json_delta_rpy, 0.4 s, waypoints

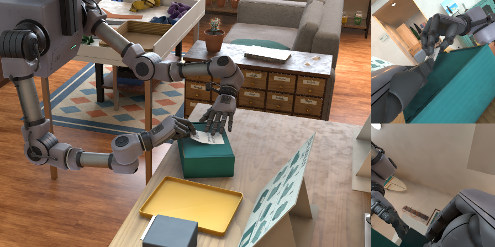R 583 -147 940, 79 49 -38, 32 19 93, 0, tips 15 40 124, 21 51 125, 5 50 124, -12 43 56, -28 40 51. L 636 -19 880, -2 -34 -94, -1 94 -34, 27, tips 56 -104 75, 30 -140 101, 5 -151 105, -20 -145 97, -44 -119 89. Base. Camera 969 -1665 1781, -23 86 -46, 96 27 2

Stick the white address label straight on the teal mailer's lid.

{"right": {"rotation": {"roll": 0.0, "pitch": 0.0, "yaw": 0.1}, "thumb": {"thumb_x": 1.3, "thumb_y": 12.4, "thumb_z": -4.8}, "index": {"index_x": -0.9, "index_y": -7.0, "index_z": -2.7}, "middle": {"middle_x": 0.0, "middle_y": -4.5, "middle_z": -2.2}, "ring": {"ring_x": 0.1, "ring_y": 0.1, "ring_z": 0.0}, "little": {"little_x": 0.2, "little_y": 0.1, "little_z": -0.1}}, "left": {"position": {"x": 1.5, "y": -0.1, "z": -24.7}, "rotation": {"roll": 0.1, "pitch": -1.5, "yaw": 0.0}, "grip": 0.17, "index": {"index_x": -0.1, "index_y": -2.9, "index_z": -3.8}, "middle": {"middle_x": 0.0, "middle_y": -3.0, "middle_z": -4.2}, "ring": {"ring_x": 0.0, "ring_y": 0.6, "ring_z": 0.6}, "little": {"little_x": -0.9, "little_y": -2.4, "little_z": -3.3}}}
